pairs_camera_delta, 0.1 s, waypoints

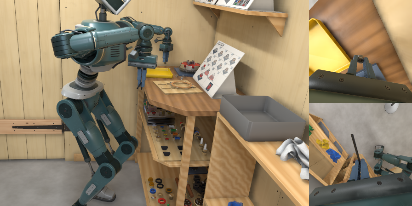R -53 -78 1228, -7 93 35, -98 -13 13, 4. L 79 -313 2214, -7 93 35, 62 -23 75, 18. Base. Camera 1388, 7 -93 -35

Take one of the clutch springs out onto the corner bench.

R: position x=+0 y=+1 z=+0 grip=-3 | L: position x=-8 y=+36 z=+15 rotation rx=+0.1 ry=-0.6 rz=-0.2 grip=-18 | base forward=+0 left=+0 turn_left=+0.0
